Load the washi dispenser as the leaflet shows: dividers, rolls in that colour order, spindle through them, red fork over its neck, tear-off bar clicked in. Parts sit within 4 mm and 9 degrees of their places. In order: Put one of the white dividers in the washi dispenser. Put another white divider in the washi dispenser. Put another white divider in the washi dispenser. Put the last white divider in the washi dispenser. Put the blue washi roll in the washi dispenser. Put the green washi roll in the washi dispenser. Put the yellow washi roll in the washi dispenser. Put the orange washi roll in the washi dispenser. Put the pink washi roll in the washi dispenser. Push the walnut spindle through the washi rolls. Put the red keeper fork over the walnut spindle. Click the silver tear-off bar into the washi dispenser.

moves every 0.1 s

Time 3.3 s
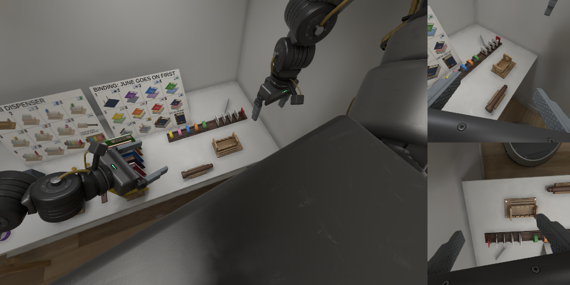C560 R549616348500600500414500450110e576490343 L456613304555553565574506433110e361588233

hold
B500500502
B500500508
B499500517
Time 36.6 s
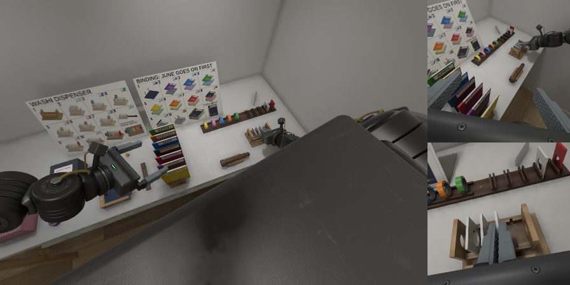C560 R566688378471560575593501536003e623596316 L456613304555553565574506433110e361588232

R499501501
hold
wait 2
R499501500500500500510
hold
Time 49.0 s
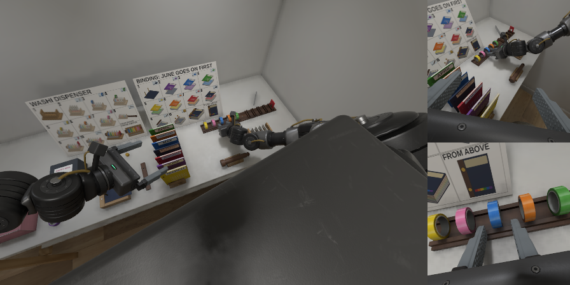C560 R514695392472561574594500535038e587619325 L456613304555553565574506433110e360588232

R499500500
hold
hold
hold
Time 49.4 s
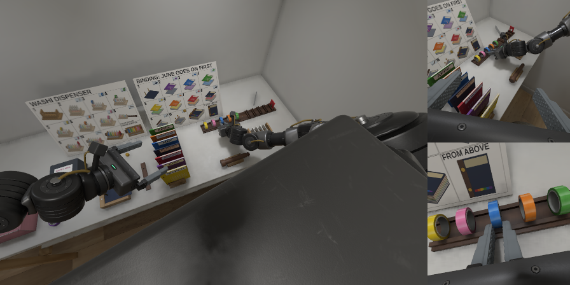C560 R513695392473561574594500535013e587619325 L456613304555553565574506433110e360588232

hold
hold
R500486500
R503472498
R512459493
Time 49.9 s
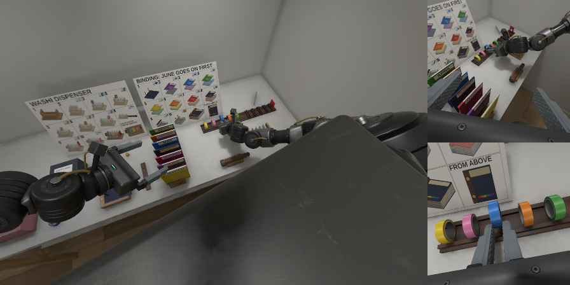C560 R514688391473562574594500535013e590617326 L456613303555553565574506433110e361588232

R522458486
R534468478501499501500
R544483471
R549494468
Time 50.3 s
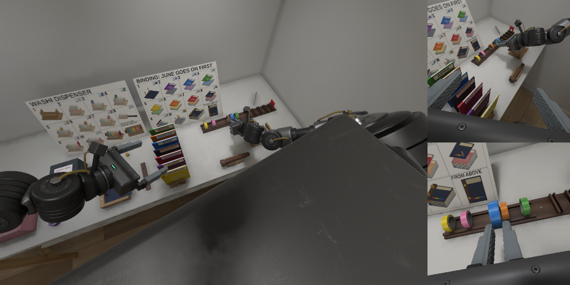C560 R529677382472561574593500536013e606607324 L456613304555553565574506433110e361588232

R550499467502500501500
R550503467
R550503467
R545504471501500500500
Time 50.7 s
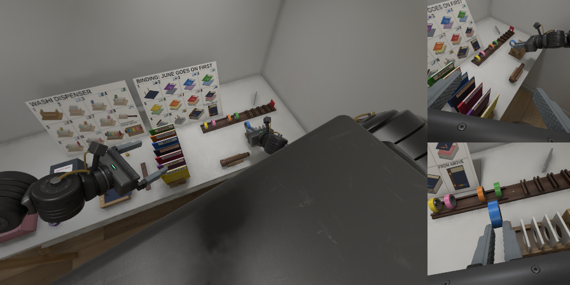C560 R548677369471560575593500536013e620600317 L456613304555553565574506433110e360588232

R538506475
R522508486501500500500
R509509494
R501506499
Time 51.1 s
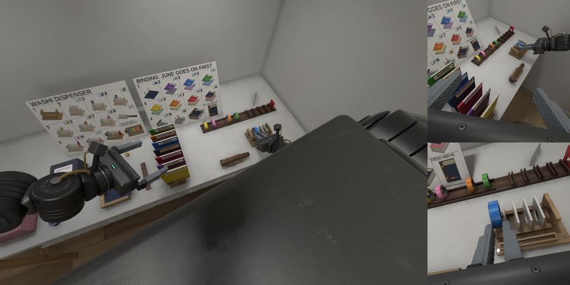C560 R556680364471559575593500536013e624597313 L456613304555553565574506433110e360588232

hold
hold
hold
R500505499
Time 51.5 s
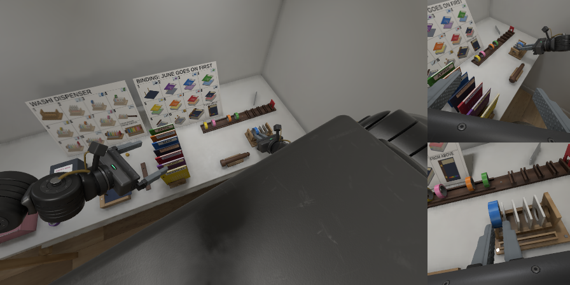C560 R556680364471559575593500536013e624598313 L456613304555553565574506433110e360588232

R500510500
R500518500
R500522501
R500521501
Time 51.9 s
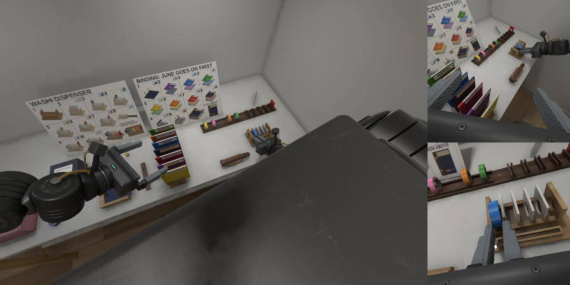C560 R556688364471559575593500536013e622602311 L456613303555553565574506433110e361588232

R500516501
R500509500
R500503500
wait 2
R500500500500500500511
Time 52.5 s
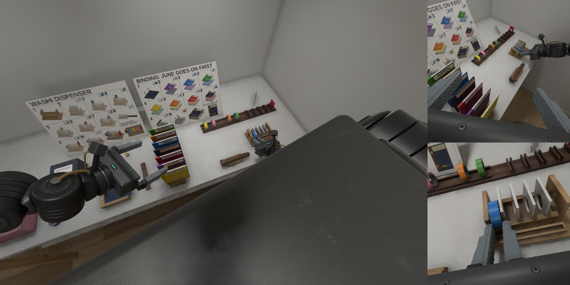C560 R556691364471559575593500536013e620605311 L456613304555553565574506433110e361588232

hold
hold
hold
hold
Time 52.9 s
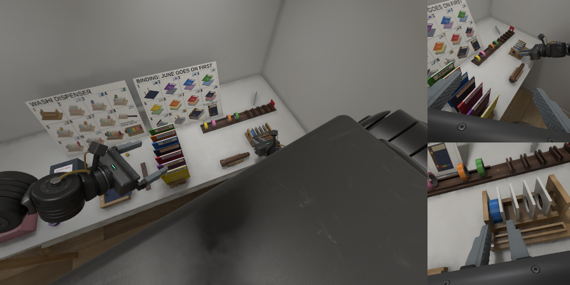C560 R556691364471559575593500536024e620605311 L456613304555553565574506433110e361588232

hold
R501489497
R501478496500500500514e509485507
R498470502499500499500
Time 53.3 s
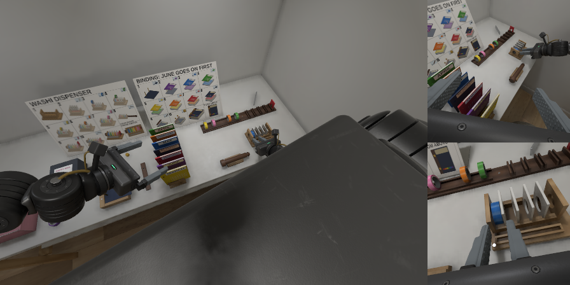C560 R557687363471559575593500536024e621602312 L456613304555553565574506433110e360588232

R491470513497500499500
R483481528494500498500
R477494540493500497500
R475500547492500497500
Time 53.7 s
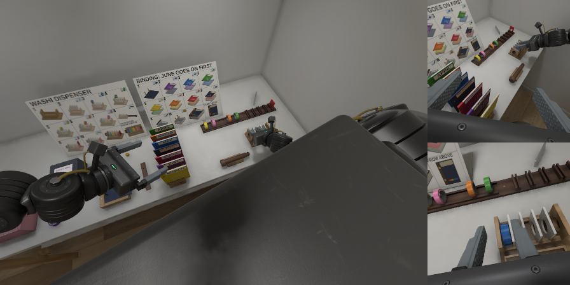C560 R551679373473564572593500536038e621595320 L456613304555553565574507433110e360588233

R474501547491500497500
R475500546491500497500
R476502543492500497500
R481511532493499497500
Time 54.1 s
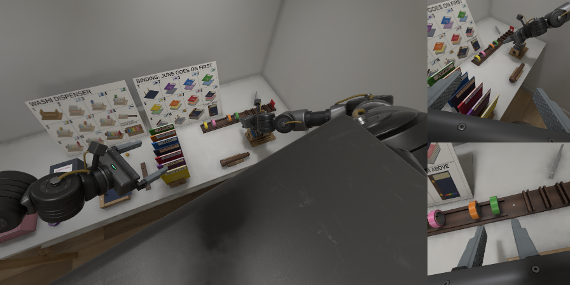C560 R540680392476573564594500535038e612595330 L456613303555553565574506433110e360588232

R487519521
R494518509498500499500
R499511503
R501504500
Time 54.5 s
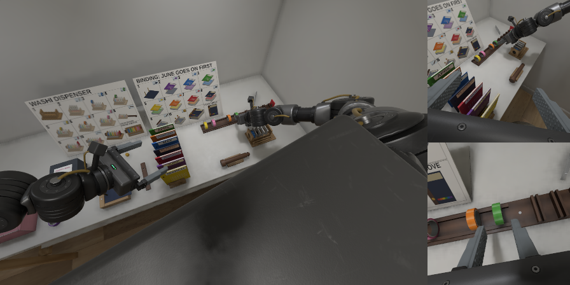C560 R537686398477576561593500536038e605600332 L456613303555553565574506433110e361588232

hold
hold
hold
R498508503499500500500
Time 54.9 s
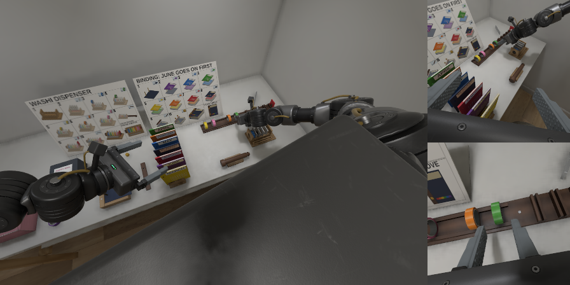C560 R537686398477576561593500536038e605600332 L456613304555553565574506433110e361588232

R497515506
R496519507
R497517507
R498511504
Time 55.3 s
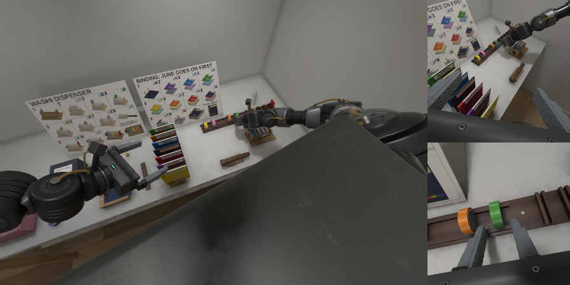C560 R536694401477576560593500536038e600604332 L456613303555553565574506433110e360588232

hold
hold
R500499499500500500462
hold
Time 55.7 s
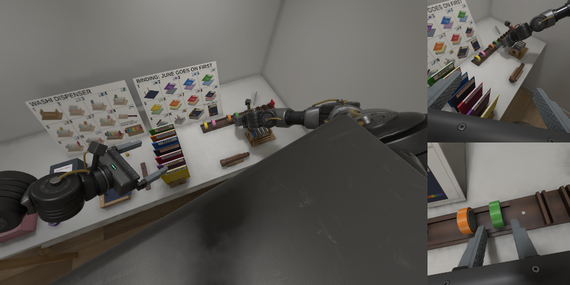C560 R535694401477576560593500536030e599605333 L456613304555553565574506433110e360588233

R500500500
hold
hold
hold
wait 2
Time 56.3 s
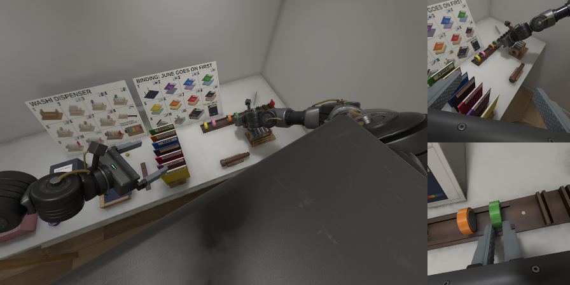C560 R536694401477576560593500536013e599605333 L456613304555553565574506433110e360588233

R500489500
R501476499
R506463494501500501500
R511459485503500501500
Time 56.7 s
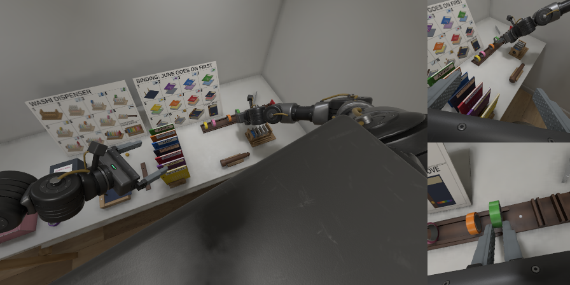C560 R537683399477576561593500536013e604600333 L456613303555553565574506433110e361588232

R520466474505500502500
R526479464507500503500
R530492459508500503500
R531499458508500503500
